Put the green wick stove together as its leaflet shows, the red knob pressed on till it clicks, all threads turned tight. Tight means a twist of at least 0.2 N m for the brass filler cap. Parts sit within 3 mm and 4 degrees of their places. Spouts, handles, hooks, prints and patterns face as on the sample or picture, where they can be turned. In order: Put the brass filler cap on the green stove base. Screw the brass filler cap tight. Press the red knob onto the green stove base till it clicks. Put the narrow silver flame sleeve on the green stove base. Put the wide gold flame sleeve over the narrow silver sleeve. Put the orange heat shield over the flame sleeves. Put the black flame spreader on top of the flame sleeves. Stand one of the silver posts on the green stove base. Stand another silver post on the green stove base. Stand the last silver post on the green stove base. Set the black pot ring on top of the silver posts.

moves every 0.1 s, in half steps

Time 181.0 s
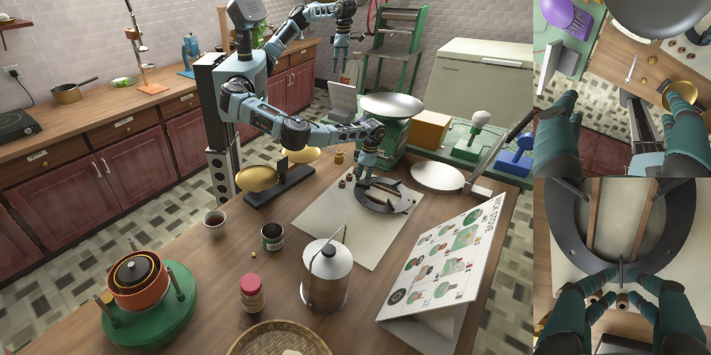C538 R590681480499600500454500411014t519485631i519515631m481515631r481485631e517614459 L577597580500600500476500403112t519566631i519434631m481434631r481566631e538556644

hold
hold
hold
hold
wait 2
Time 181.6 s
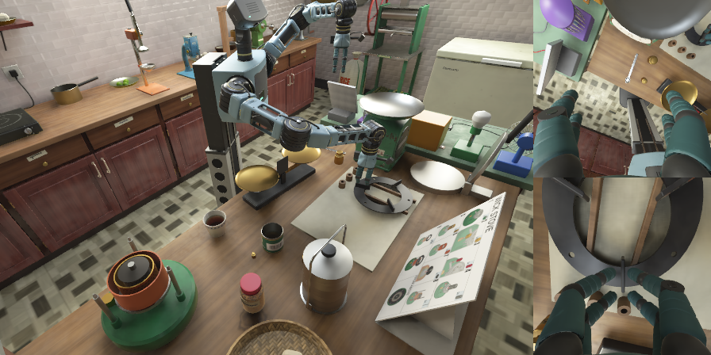C538 R590683480500600500454500411014t519485631i519515631m481515631r481485631e517615460 L577597580500600500476500403112t519566631i519434631m481434631r481566631e538556644

R496498499
R497498497
hold
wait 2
R497506501
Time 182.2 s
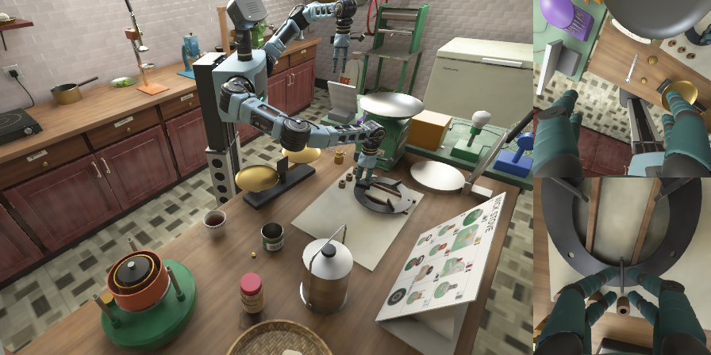C538 R590683480500600500454500411014t519485631i519515631m481515631r481485631e517615460 L577597580500600500476500403112t519566631i519434631m481434631r481566631e538556644

R497514501500502500500
R497526501
R497532501
R497532501
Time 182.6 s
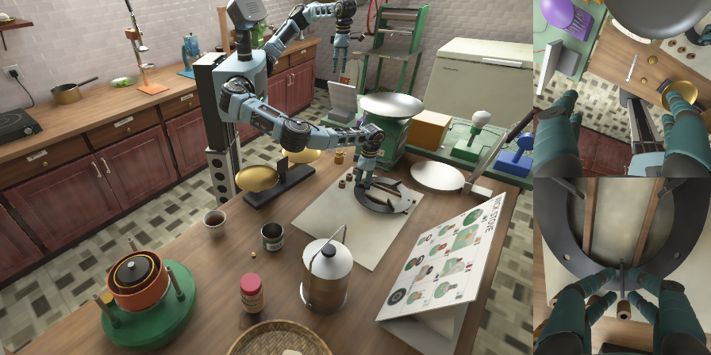C538 R590686480500600500453500412014t519485631i519515631m481515631r481485631e517616461 L577597580500600500476500403112t519566631i519434631m481434631r481566631e538556644

R496528499t500506499i500496500m500495500r500504500
R498518499
R498512499t500505500i500496500m500495500r500504500
Rt500504500i500496500m500495500r500504500
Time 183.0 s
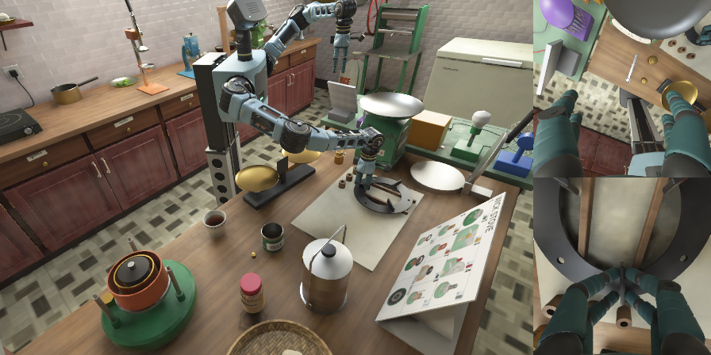C538 R590690480500600500453500412005t519490631i519511631m481511631r481489631e517618462 L577597580500600500476500403112t519566631i519434631m481434631r481566631e538556644

Rt499500500i500496500m500495500r500504500
R496500501500498500500t500499500i500498500m500500499r500504500
Rt500502500m500498499r500501500
Rt500512495i500486493m500484492r500514493
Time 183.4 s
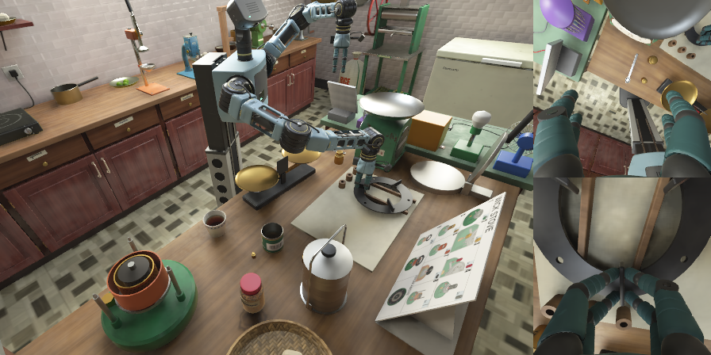C538 R590690480500600500454500411003t519490631i519510631m481510631r481490631e517618462 L577597580500600500476500403112t519566631i519434631m481434631r481566631e538556644

Rt500520489i500472483m500471483r500528483
Rt500525485i500464474m500464474r500535475
Ri500465475
Rt500523486
hold
R498496499
R498484499
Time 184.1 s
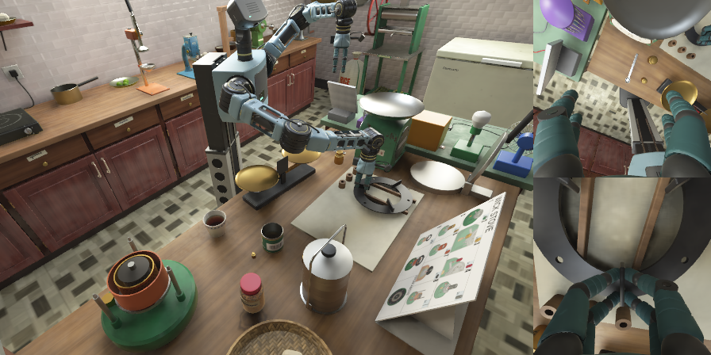C538 R590690480500600500454500411000t519492630i519508630m481508630r481492630e517618462 L577597580500600500476500403112t519566631i519434631m481434631r481566631e538556644

R492470499
R473446491500506500500
R447424483499512497500e460464435
R412408468499522497500e429460408
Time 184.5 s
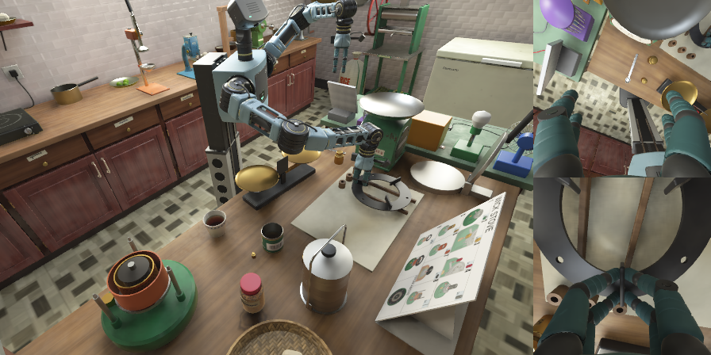C538 R588684479500600500452500412000t519492630i519508630m481508630r481492630e515616457 L577597580500600500476500403112t519566631i519434631m481434631r481566631e538556644

R380404455499530497500e401460395
R356408446498536499500e379460394
R345414440498540499500
R340422436498540499500
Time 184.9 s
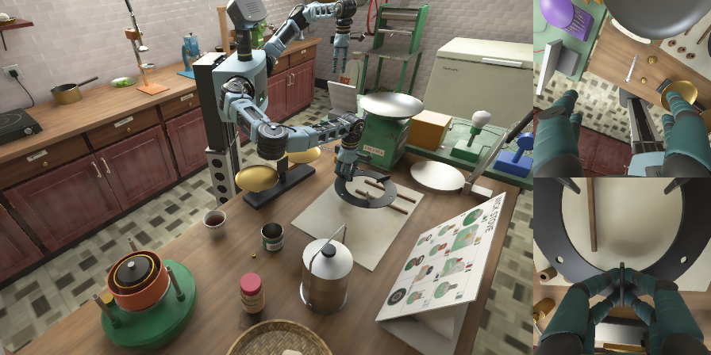C538 R565668470501600499435500424000t519492630i519508630m481508630r481492630e498609441 L577597580500600500476500403112t519566631i519434631m481434631r481566631e538556644

R338428436500542500500
R337432433499542502500
R341438432499542502500
R372452447497532501500
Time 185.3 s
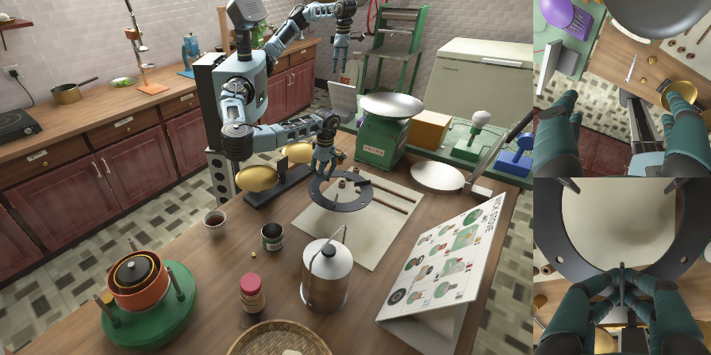C538 R544660461502600499422501437000t519492630i519508630m481508630r481492630e473603431 L577597580500600500476500403112t519566631i519434631m481434631r481566631e538556644

R411466463497522501500
R444480478499514502500
R461486483499510502500e460490502
R466488483499510502500e463490503
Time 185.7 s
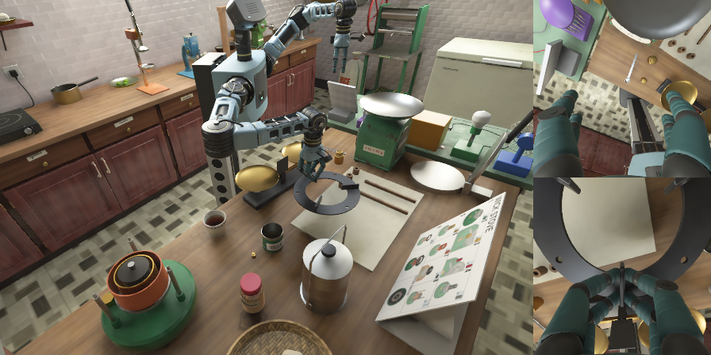C538 R532655455501600499416500446000t519492630i519508630m481508630r481492630e460599431 L577597580500600500476500403112t519566631i519434631m481434631r481566631e538556644

R466486483498508499500e463490503
R465484485498508499500e463482503
R465486485498508499500e463482505
R463486484498510499500e463436509 Le503498499
